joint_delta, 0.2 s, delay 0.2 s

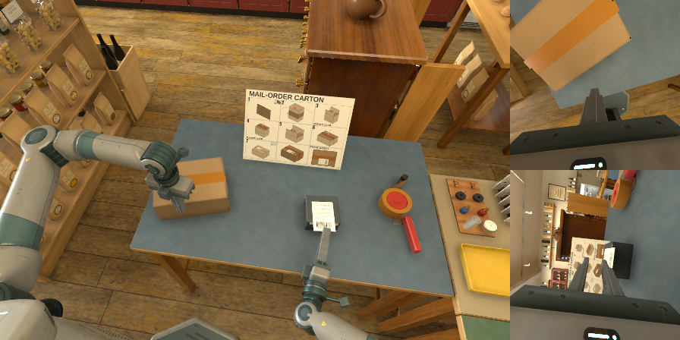R joints 74 65 -123 129 -44 -71 -150, 614 -322 130, 99 10 -9, -9 -1 -100, 30. L joints 88 37 -84 120 93 -95 -92, 499 141 177, -4 -1 -100, 9 -100 0, 0. Torso joints 749. Base. Camera 200 -269 1029, 51 24 -82, 40 -92 -2

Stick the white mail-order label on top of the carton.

R451452508419470496546500 B500500500
